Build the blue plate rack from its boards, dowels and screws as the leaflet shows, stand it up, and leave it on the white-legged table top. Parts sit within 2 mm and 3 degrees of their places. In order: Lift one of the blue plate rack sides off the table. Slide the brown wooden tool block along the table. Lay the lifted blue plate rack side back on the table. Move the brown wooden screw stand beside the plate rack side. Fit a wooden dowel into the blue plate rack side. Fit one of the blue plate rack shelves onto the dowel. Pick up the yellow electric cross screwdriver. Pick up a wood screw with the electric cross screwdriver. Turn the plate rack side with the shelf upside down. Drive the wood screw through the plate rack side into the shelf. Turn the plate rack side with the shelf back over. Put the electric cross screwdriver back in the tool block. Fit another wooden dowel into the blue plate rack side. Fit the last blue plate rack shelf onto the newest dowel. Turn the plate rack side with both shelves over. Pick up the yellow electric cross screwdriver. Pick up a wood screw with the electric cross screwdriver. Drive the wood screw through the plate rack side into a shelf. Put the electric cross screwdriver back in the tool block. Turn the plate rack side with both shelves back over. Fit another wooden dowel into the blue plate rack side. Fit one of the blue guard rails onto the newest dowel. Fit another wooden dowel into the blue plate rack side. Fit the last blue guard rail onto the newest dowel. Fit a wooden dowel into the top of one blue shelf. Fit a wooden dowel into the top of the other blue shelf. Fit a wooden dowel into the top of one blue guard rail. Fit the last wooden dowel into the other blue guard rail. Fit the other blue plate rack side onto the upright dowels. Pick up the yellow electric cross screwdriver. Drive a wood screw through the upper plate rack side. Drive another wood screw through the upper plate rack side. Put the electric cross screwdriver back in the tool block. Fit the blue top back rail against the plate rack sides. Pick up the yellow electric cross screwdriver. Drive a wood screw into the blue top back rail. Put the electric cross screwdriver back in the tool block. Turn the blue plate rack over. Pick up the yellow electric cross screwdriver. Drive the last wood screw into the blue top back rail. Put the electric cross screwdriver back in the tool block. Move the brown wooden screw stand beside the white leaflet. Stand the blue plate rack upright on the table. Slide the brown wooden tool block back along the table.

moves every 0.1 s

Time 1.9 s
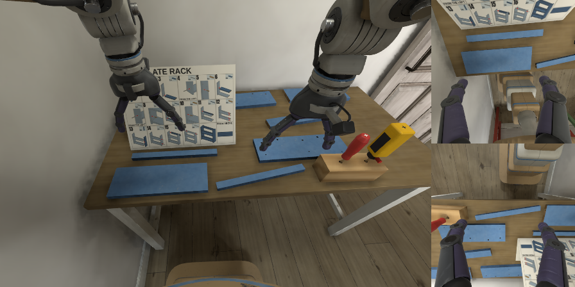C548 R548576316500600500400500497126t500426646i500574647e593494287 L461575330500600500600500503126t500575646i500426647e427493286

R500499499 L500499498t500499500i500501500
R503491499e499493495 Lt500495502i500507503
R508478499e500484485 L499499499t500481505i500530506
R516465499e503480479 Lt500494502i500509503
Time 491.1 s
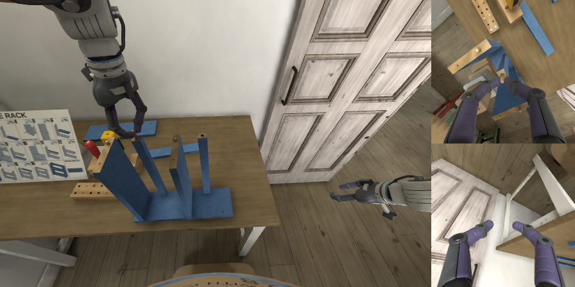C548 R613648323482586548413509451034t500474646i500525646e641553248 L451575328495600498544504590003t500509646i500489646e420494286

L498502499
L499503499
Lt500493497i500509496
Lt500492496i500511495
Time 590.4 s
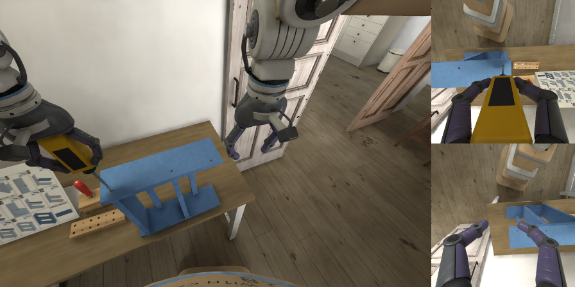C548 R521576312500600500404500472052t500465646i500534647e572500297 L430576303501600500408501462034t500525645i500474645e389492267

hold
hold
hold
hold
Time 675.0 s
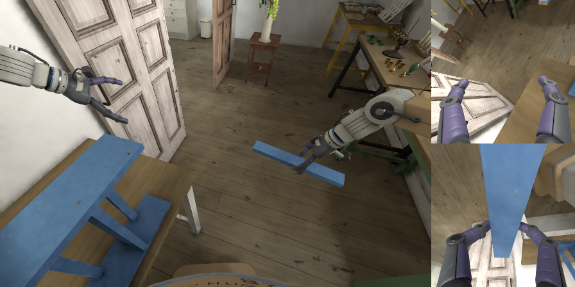C548 R576632344465592516447494416042t500473645i500532645e621549287 L426582370553570549521545413126t500572646i500428647e380537281

R465473464492524513500 L522474494523533521500
R460473463490528515500 L522474492525536522500
R458476465488529516500 L521476491524535522500
R453479467485530518500 L520476490524535523500
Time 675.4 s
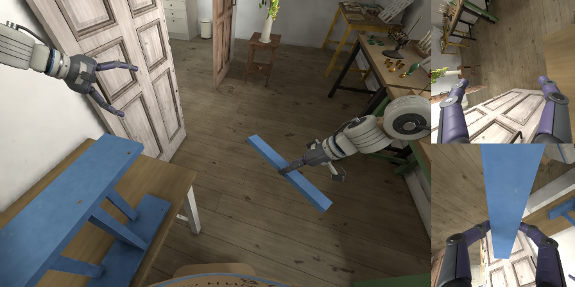C548 R561622331455587520423473442042t500473645i500532645e628550278 L434573368554570546467569435126t500572646i500428647e381530282

R450482471483531520500 L519477488524536522500
R448486474481531521500e497511501 L518479486524536522500e506478500
R444490476479532523500e492515505 L518479485524536523500
R444494480478531523500 L516481483523536522500
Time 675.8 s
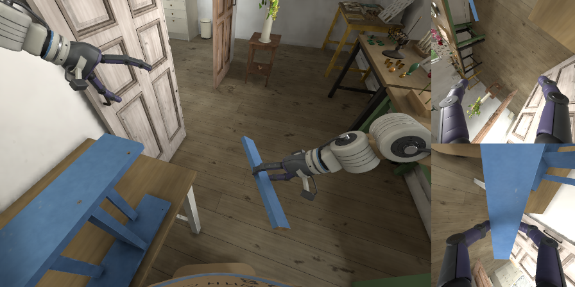C548 R535616319438575523423436500042t500473645i500532645e627555278 L443563362554573543420560500126t500572646i500428647e383521281

R444498483476530523500 L515483482523537522500
R444501487474529524500 L513484481523537522500
R443502489473528524500 L512486480522537522500
R444504490472526524500 L511488480521537522500
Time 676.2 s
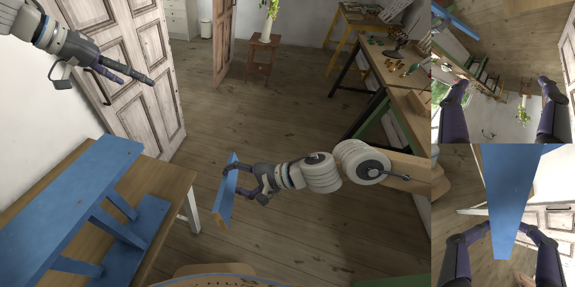C548 R513616315426563525453426549042t500473645i500532645e618568282 L448558355552576539420527554126t500572646i500428647e385513279

R444505490471524524500e468539500 L510490479521538522500
R443504490469523525500e464540496 L509492477520538522500
R443503489469521525500e461542491 L507494476518538522500
R444502487468519525500e458542486 L505497475517539522500
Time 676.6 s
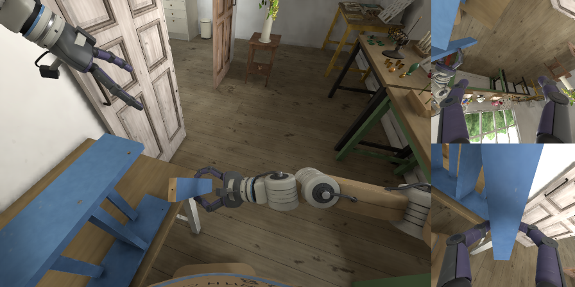C548 R486618311415544527505455589042t500473645i500532645e603585280 L452555345546582533469480593126t500572646i500428647e387506277

R446501486468517524500e457538481 L504499475516539521500
R452498486471514521500e460531480 L502500474514540521500
R462497486476511517500e466523482 L499502473513541522500
R479497491487506510500 L497505473511540521500
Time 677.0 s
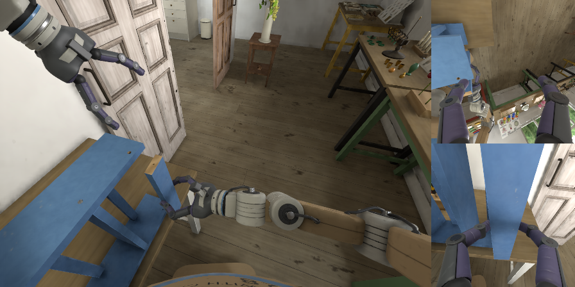C548 R467617305409531529530498596042t500473645i500532645e587599273 L451556334537589527534460585126t500572646i500428647e389499274

L497506472509541520500e509484493
R500499499500500501500 L495508472507541520500
L492508471505540519500
L489509470503540518500
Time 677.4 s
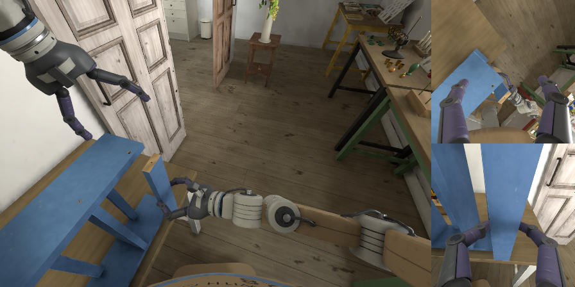C548 R466617305409529529530499595042t500473645i500532645e585600272 L447560322523596517585471543126t500572646i500428647e391493270

L486510469500540517500
L484511468498539516500
L483511468496539516500e509489495
L484509471495534513500e510489496
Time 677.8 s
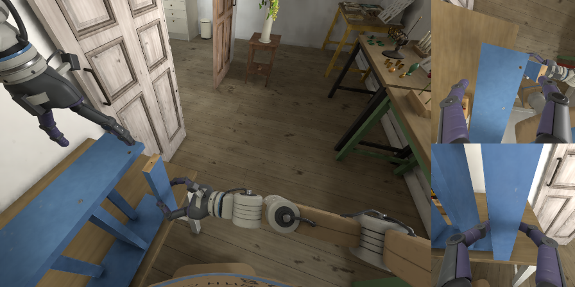C548 R466617305409530529530499595042t500473645i500532645e586600272 L440566308506600506599494488126t500572646i500428647e394489267

L487506476494526510500
L492503485496515506500
hold
L501499499
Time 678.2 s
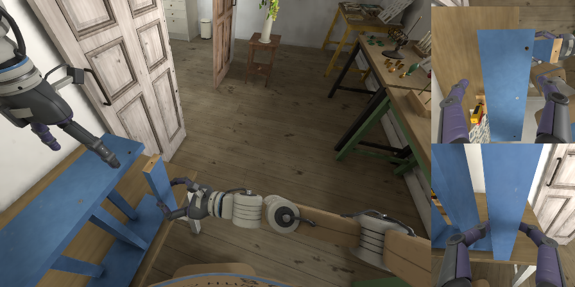C548 R466618305409530529530499595042t500473645i500532645e585600272 L436567303500600501595500470126t500572646i500428647e395487266

hold
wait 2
R502498499 L502499499
L503499499
R502499499
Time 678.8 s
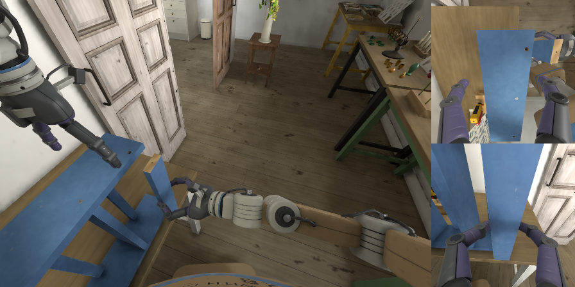C548 R466617305409530529530499595042t500473645i500532645e586600272 L437567304500600500596500471126t500572646i500428647e396487267

hold
hold
R501498499
R497499501500501500500 L502504500500501500500
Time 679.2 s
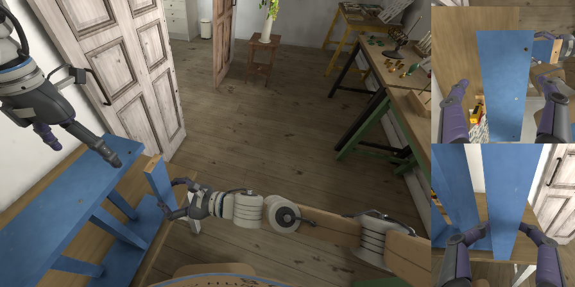C548 R467618305409530529530499595042t500473645i500532645e586600272 L437567304500600500596500471126t500572646i500428647e396487267

R491503505500502500500 L504513502500502500500
R486505507500502500500 L505518503500502500500
R484506507500502501500 L504517502
R488504505500502501500 L503515500500501500500
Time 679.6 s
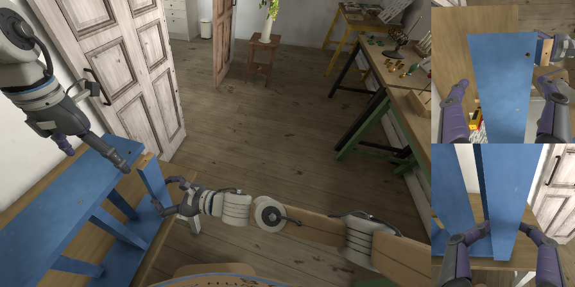C548 R460621309410529532533500594042t500473645i500532645e579601272 L438575305500600500595500468126t500572646i500428647e396490271

R495501501 L502513498
L502509498
hold
hold
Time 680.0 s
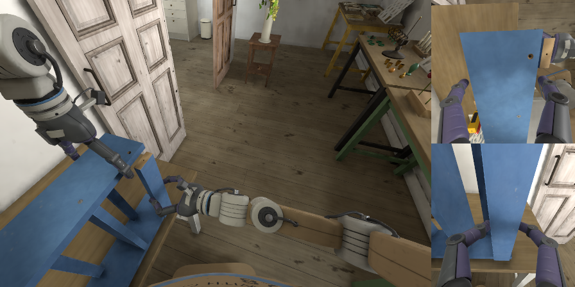C548 R459621309410529532534500594042t500473645i500532645e578601271 L439579305500600500595500468126t500572646i500428647e396492273

hold
Lt500495500i500505500
L501499499
Lt500495500i500505500
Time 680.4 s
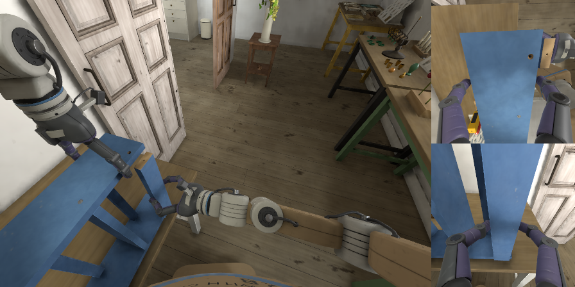C548 R460621309410529532534500594042t500473645i500532645e578601271 L439579305500600500595500468118t500567646i500433647e396492273

Lt500497500i500505500
Lt500497500i500505500
Lt500498500i500504500
Lt500497500i500504500
Lt500497500i500504500
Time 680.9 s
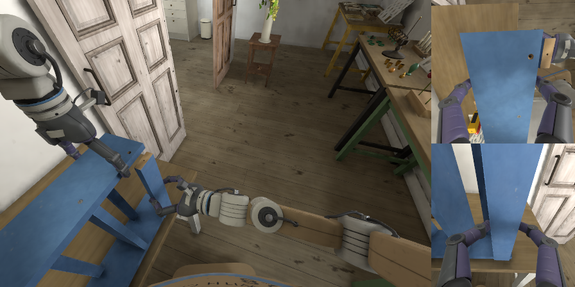C548 R460621309410529532534500594042t500473645i500532645e578601271 L439579305500600500595500468108t500563646i500439647e396492273

Lt500498500i500499500
Lt500485503i500524502
Lt500468501i500549496
Lt500455496i500567485
hold
Lt500454495i500567484
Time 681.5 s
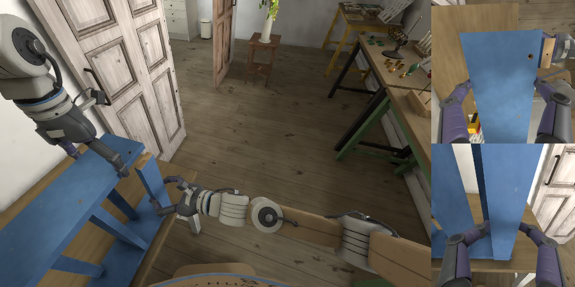C548 R459621309410529532534500594042t500473645i500532645e578601271 L439579305500600500595500468103t500560647i500441647e396492273

Lt500455495
hold
hold
R501498499
hold
Rt500536484i500447469 L500499499
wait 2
R500501500500500499500 L500499499
R499503500 L500498499
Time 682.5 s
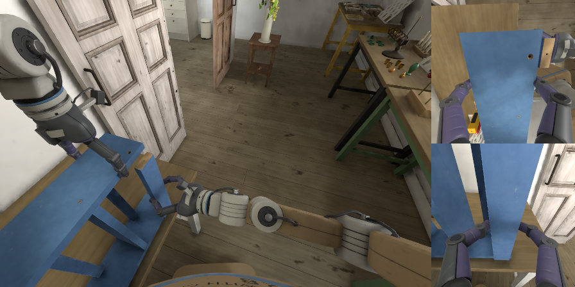C548 R459622310410530532534500594042t500473645i500532645e577601272 L438579305500600500595500468103t500560647i500441647e396492273

R499504500500500499500 L500495499
R499503499 L500492499
R498503499499500497500 L501492499
R496502500498500495500
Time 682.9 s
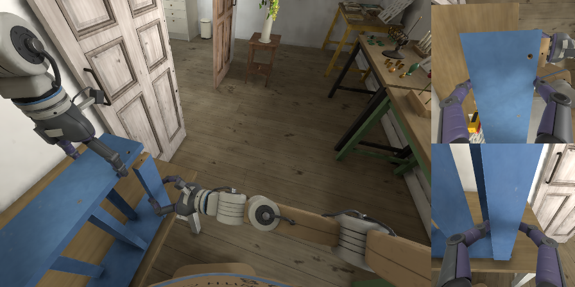C548 R458622310410531532534499594042t500473645i500532645e576601272 L438579305500600500595500468103t500560647i500441647e396492273

R495502500498500495500
R496503500499500495500 L502492499
R499503500
hold
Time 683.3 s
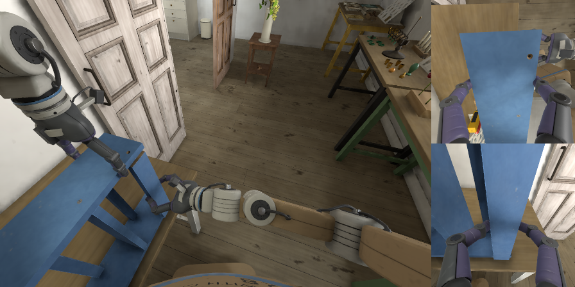C548 R456622310412536532533499594042t500473645i500532645e574600274 L438578305500600500595500468103t500560647i500441647e396492273

hold
R501501499 L502496499
R501500499 L502500499
R500500499500500500500 L502501499
L502503499
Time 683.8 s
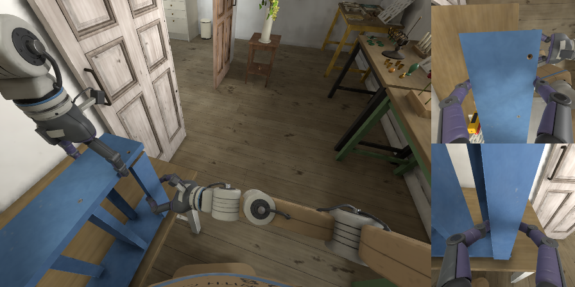C548 R456622311412536532534499594042t500473645i500532645e573600275 L438579305500600500595500468103t500559647i500440647e396492274

hold
hold
R500500500500497500500
R499500500500494500500
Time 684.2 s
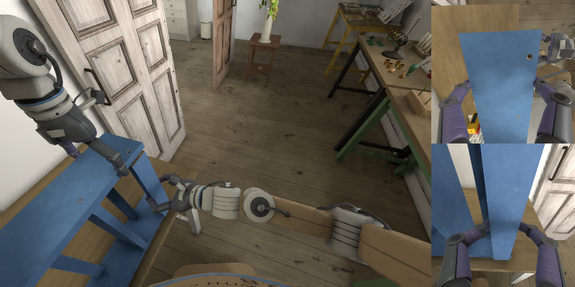C548 R456622311411536529531499595042t500473645i500532645e573599276 L438579306500600500595500468103t500559647i500440647e396492274

R499500500500494500500
R499500500500496500500
R498499499500503500500
R497499498500510500500e494507490
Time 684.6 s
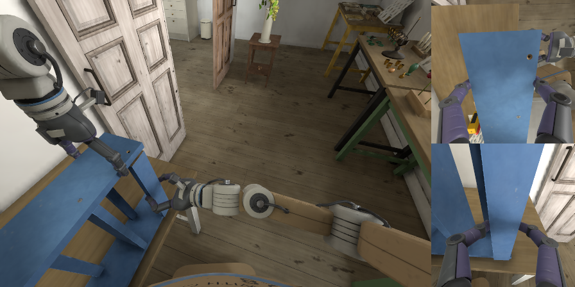C548 R456622311411536529531499595042t500472645i500532645e573599277 L438579306500600500595500468103t500559647i500440647e396492274

R497499498500512500500 L501502498
R497499498500510500500
R498499500501500500500
R499499501501490500500
